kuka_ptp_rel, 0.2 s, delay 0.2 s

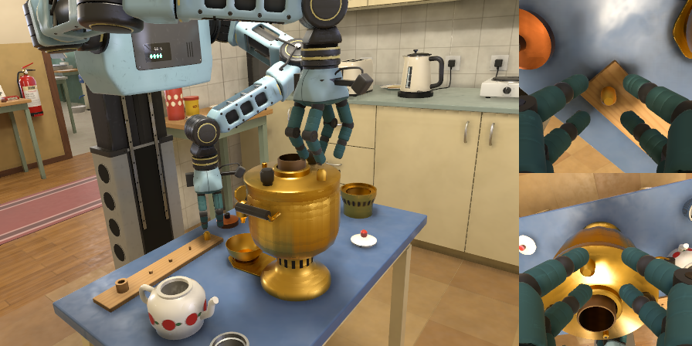R joints 96 13 -102 59 -80 84 -35, 579 -80 292, 0 0 -100, -18 -98 0, 26, tips 19 -21 131, 19 21 131, -19 20 131, -19 -20 131. L joints 69 4 -119 105 -121 69 73, 239 -34 61, 0 0 -100, 77 -64 0, 28, tips 19 22 131, 19 -22 131, -19 -22 131, -19 22 131. Torso joints 732. Base. Camera 910 -619 476, -62 72 -33, 77 64 -6

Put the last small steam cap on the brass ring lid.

R: GRIP(25.4)
L: PTP_REL {A1 -1.05, A2 -0.27, A3 -0.63, A4 -1.61, A5 -0.68, A6 -0.92, A7 -0.44}
L: GRIP(27.4)
